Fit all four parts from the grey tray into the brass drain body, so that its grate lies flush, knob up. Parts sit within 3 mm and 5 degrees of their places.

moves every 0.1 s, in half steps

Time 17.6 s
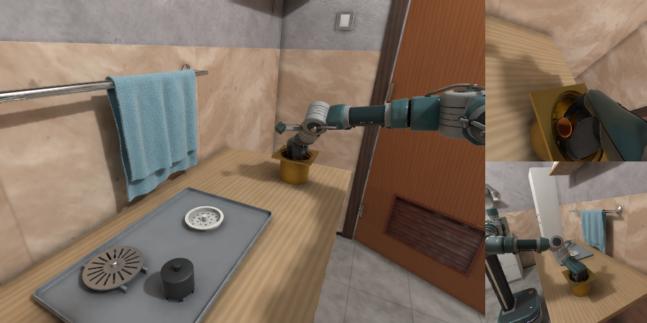C524 R546589455503600503480497598021t515523624i515572625m506545563r490543556l478542551e617526381

Rt500497500
hold
Rt500497500
Rt500496500
R500486496
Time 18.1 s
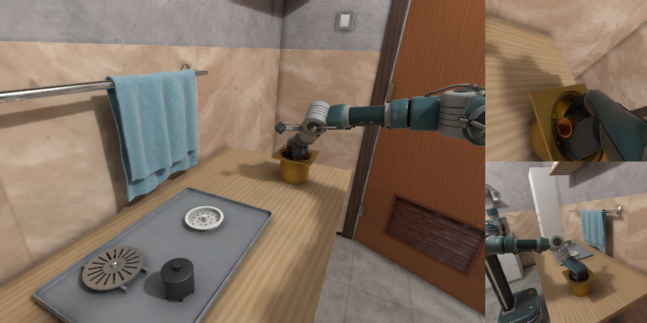C524 R545589455503600503480498598021t515523624i515573625m506545563r490543556l478542551e616526381

R500466496
R500440496t500496500
R501420497t501497500
R493414486499496503500t500504500i500495500m500499511r500497510l501497509
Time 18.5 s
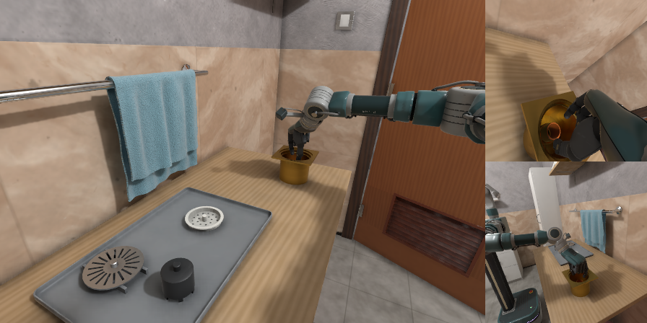C524 R545577454503600504480497598026t515518624i515574625m506545563r490543556l478542551e618525380

R478420462496488509500
R463436436495480512500t500505500i500494500
R451454417494476514500t500504500
R445470407491474513500t500504500r500500501
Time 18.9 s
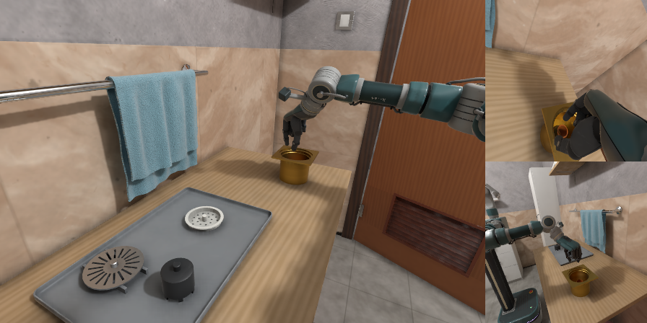C524 R537565441494600500466498594016t515524624i515568626m507544574r490540566l479539560e621524379

R443480401491474513500i501496499l500500499
R440488400491474513500t500501500i500499500l500501500
R441490402491476513500t500502499i500496499
R441494402492476511500t500501500i500501500
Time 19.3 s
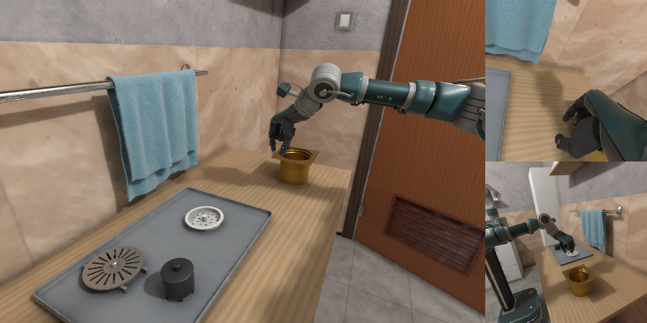C524 R525562421486599492450500587012t515527624i515565625m507544574r490540566l479539560e623524378

R441496402491474509500i500501500
R440498400492474506500l500499500
R440498400494474505500
R440500400494474505500
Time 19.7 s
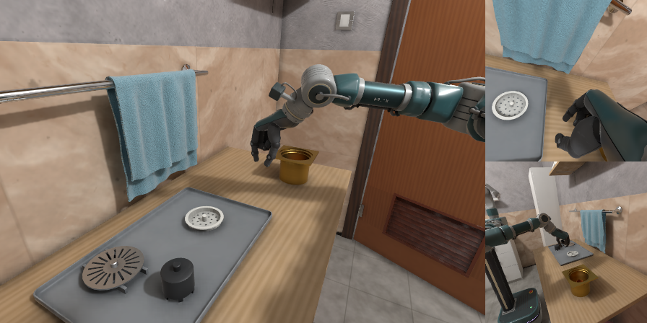C524 R514562403484598486437501578013t515527624i515566625m506544574r490540566l479539560e619524380

R440502400496474505500
R440506400496476502500
R438506401498476501500
R438508401500474500500
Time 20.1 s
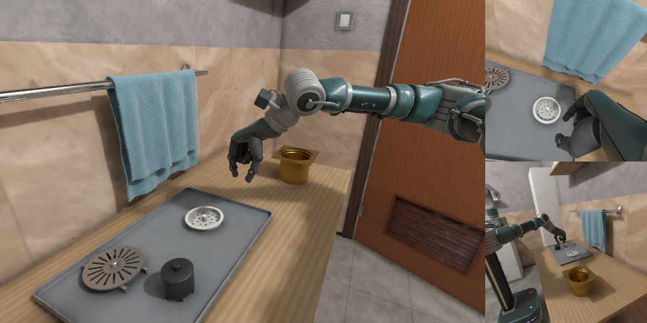C524 R499563381486597481423501563013t515527624i515566625m506544574r490540566l479539560e609525383

R440510400500474500500
R440512400502474499500
R440514400504476498500
R440516400505476497500
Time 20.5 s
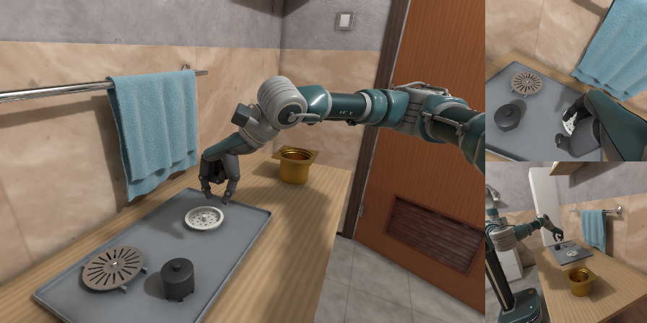C524 R487566361491598481413501548013t515527624i515566625m506544574r490540566l479539560e593527387

R440520400506474499500
R442528404506474499500
R446536408508476498500
R456538423508478498500e422458493
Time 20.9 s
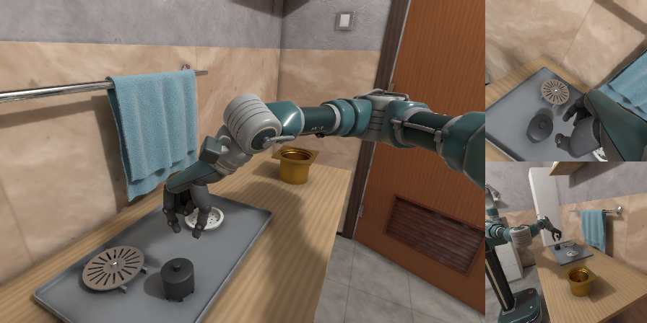C524 R475573342496599484405501532013t515527624i515566625m506544574r490540566l479539560e574531386

R471538447507484501500e447448493
R485528476504490503500
R496518488
hold
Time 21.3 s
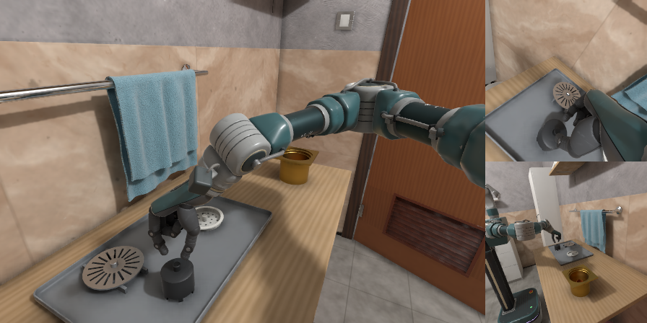C524 R472578337496599486403500526013t515527624i515566625m506544574r490540566l479539560e566525385

hold
R501512497502500499500
R501524497
R501532497
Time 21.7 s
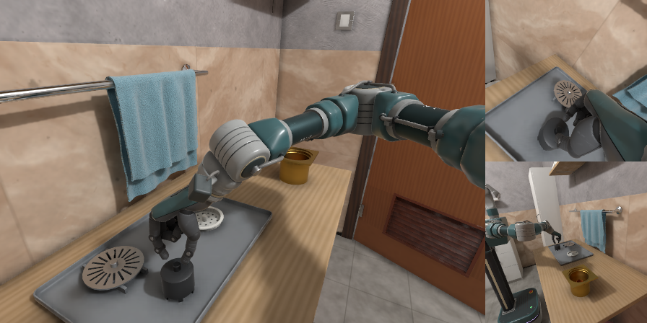C524 R472581337496599487403500526013t515527624i515566625m506544574r490540566l479539560e566526385

R503528496
R504518498
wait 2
Rt500502500i500498500
Rt500505500i500496500
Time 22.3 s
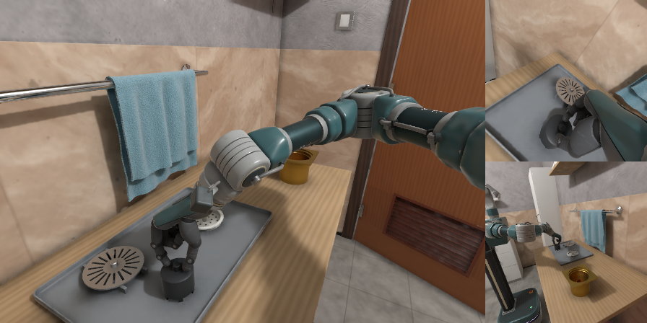C524 R472584337497599487403500526012t515528624i515566625m506544574r490540566l479539560e566528385

hold
Rt500504500i500496500
Rt500504500i500496500
Rt500504500i500496500
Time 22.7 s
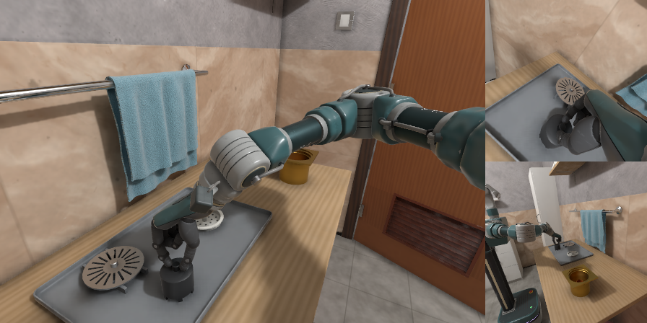C524 R472584337497599487403500526005t515533624i515561625m506544574r490540566l479539560e566528385

Rt500504500i501496500
Rt500501499i500498499
Rt500506498i501493498m500500499r500500498l500501499
Rt501512496i502488496m500500497r500500497l501500497
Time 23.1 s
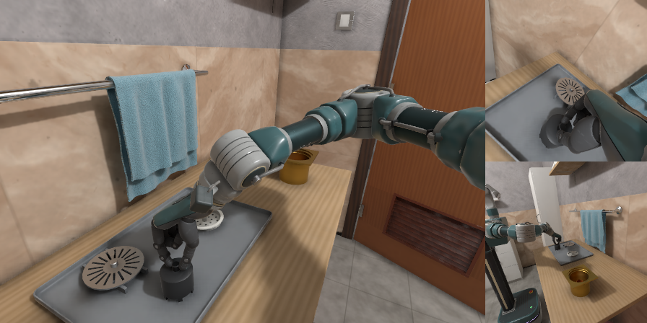C524 R472584337497599487403500526003t515534624i516560625m506544574r490540566l479539560e566528385

Rt501514495i502487495
R500494496t502514495m500500497r500500497l501501497
R501486497m500500497r500500497l501501497
R503472501500504500500m500500497
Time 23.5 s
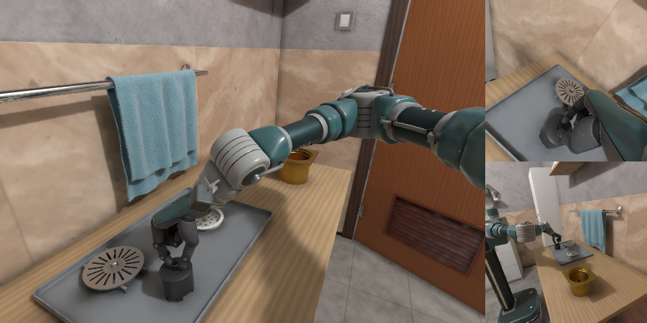C524 R472583337496599487403500526001t515535624i516559625m507544570r490540562l479540556e566527385

R506458508500508500500t501513496i502487496m500500497r500500497l500500498
R520448530500514500500
R536444553502520499500m500500497r500501497l500500498
R550446576502526499500
